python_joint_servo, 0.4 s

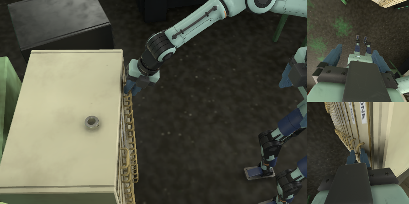R joints 2 63 10 51 -48 43 -55, 660 -186 19, 43 -9 -90, 88 -17 44, 18. L joints -19 6 5 94 -21 85 26, 335 140 314, 0 0 -100, 0 -100 0, 94. Torso joints 333. Camera 724 465 880, -12 -56 -82, -98 21 0
right.servo_j([0.039, 1.092, 0.173, 0.889, -0.835, 0.759, -0.966])
right.gripper.move(0.018)
left.servo_j([-0.334, 0.098, 0.086, 1.633, -0.363, 1.486, 0.449])
left.gripper.move(0.094)
torso.move(0.333)

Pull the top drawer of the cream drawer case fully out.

right.servo_j([0.041, 1.085, 0.175, 0.902, -0.836, 0.753, -0.971])
right.gripper.move(0.000)
left.servo_j([-0.334, 0.098, 0.086, 1.632, -0.363, 1.487, 0.449])
